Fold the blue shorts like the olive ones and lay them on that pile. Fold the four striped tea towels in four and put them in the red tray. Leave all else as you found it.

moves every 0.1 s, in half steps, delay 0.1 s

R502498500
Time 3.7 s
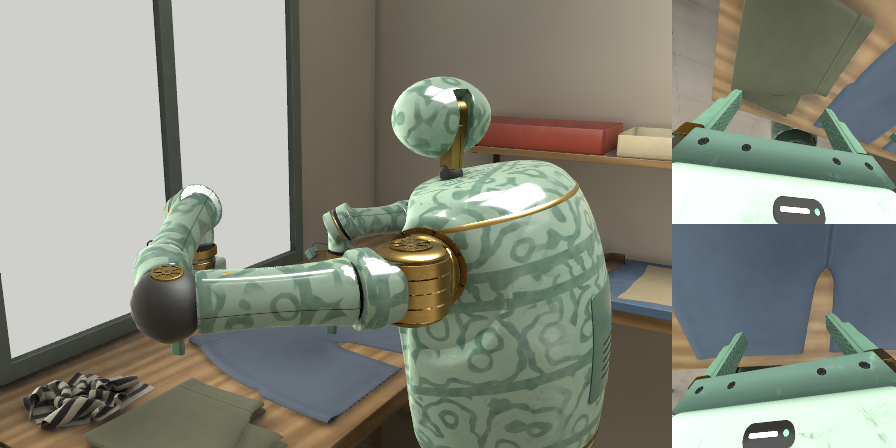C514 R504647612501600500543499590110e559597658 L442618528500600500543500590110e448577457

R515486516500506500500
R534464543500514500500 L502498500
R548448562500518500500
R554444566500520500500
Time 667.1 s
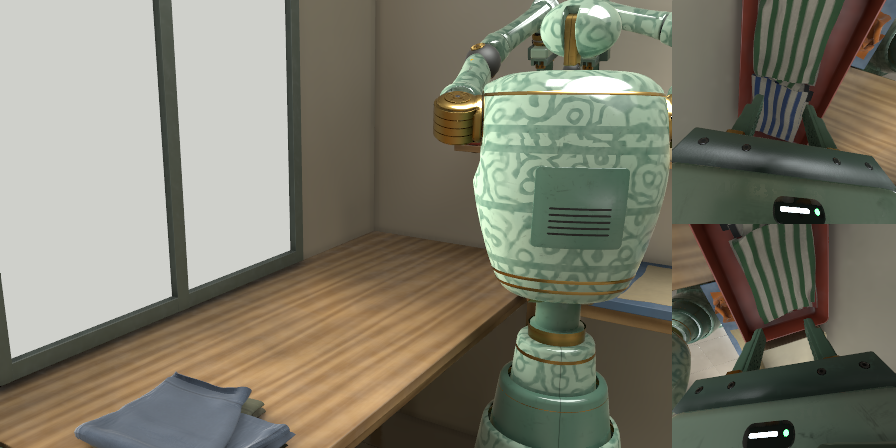C514 R681534755513597521554475581055e721499692 L654532773513597521446525420055e596512721

R485496469500502500514 L475494473500500500513e445494518
R470492435500502500528 L452490444500500500527e397490528
R459486415 L431488424
R457484411500500500540 L429486418498500500514
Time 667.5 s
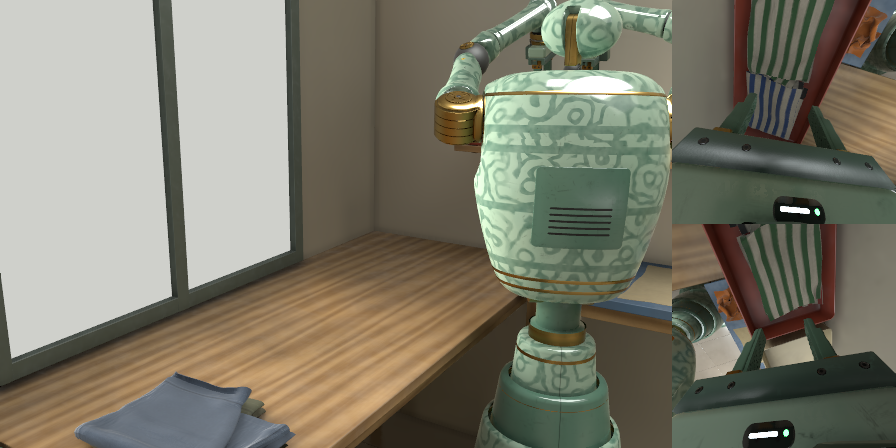C514 R678533749513597521555475580055e722497690 L650531768513597521446525420083e586511724

R461488413500500500540 L431488420
R463490415498500500540e499472472 L435488424498500500513
R459488413498500500526 L433488422
R459486413 L433488422
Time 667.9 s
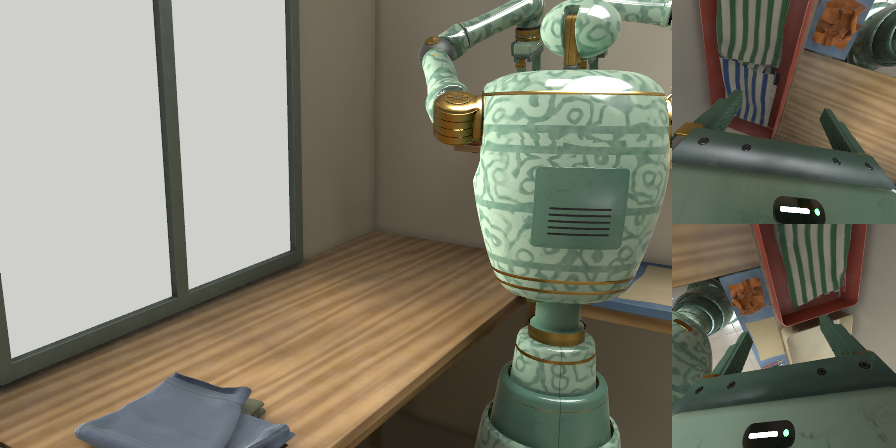C514 R670530731514597522554475580095e723490683 L635529752514597522446526420110e564507724

R472490439 L452490446
R489496472 L479496475
hold
hold
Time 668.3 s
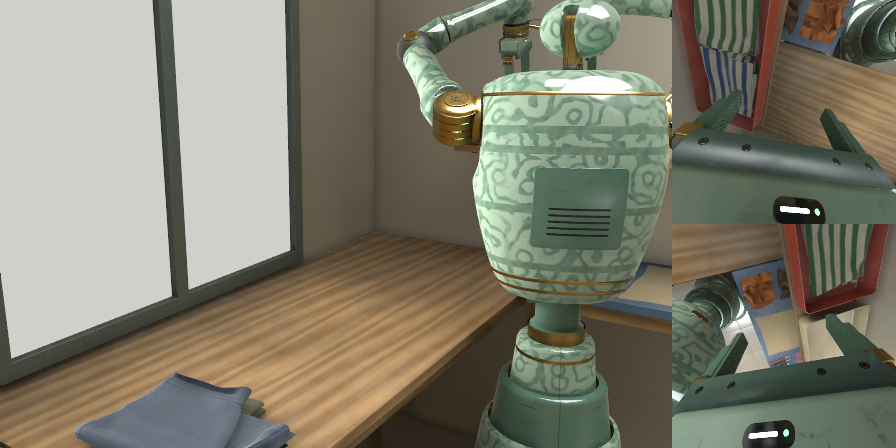C514 R663528718514597522554474580110e721485678 L625527741514597522446526420110e553504721

hold
hold
hold
R500500500
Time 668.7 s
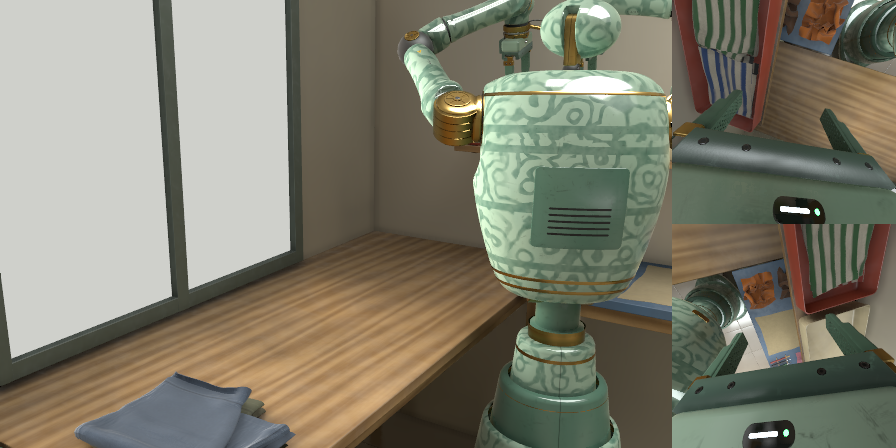C514 R664528719514597521554475580110e721485678 L626527741514597521446525420110e553504721

hold
hold
L500498498
hold
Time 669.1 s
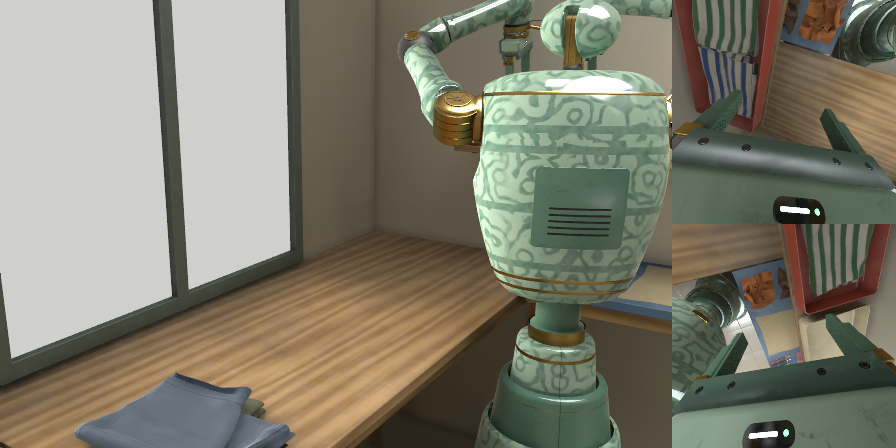C514 R664528719514597521554475580110e721485678 L626527741514597521446525420110e553504721

hold
hold
hold
hold
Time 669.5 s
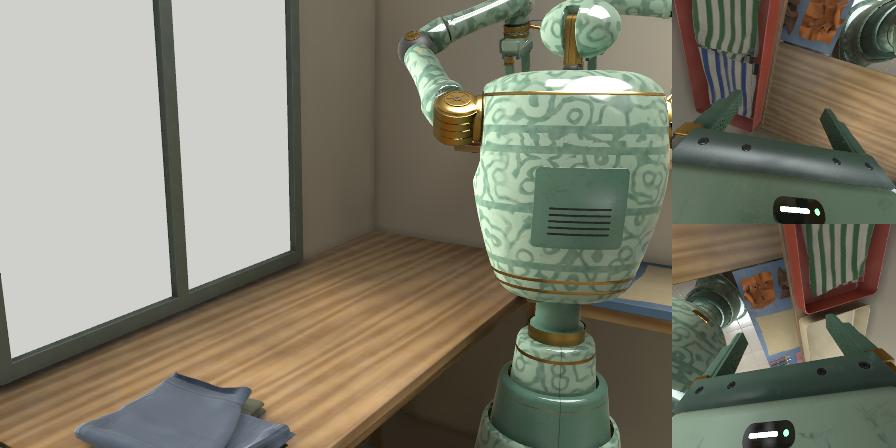C514 R664528719514597521554475580110e721485678 L626527741514597521446525420110e553504721

hold
hold
hold
hold
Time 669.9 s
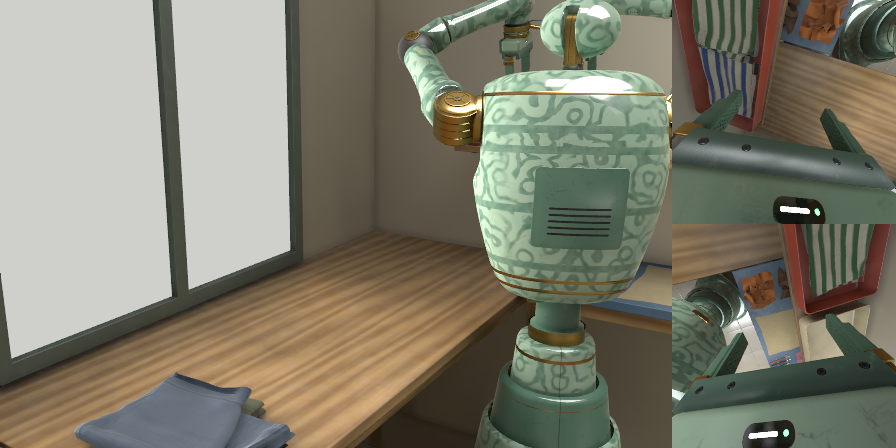C514 R664528719514597521554475580110e721485678 L626527741514597521446525420110e553504721

done
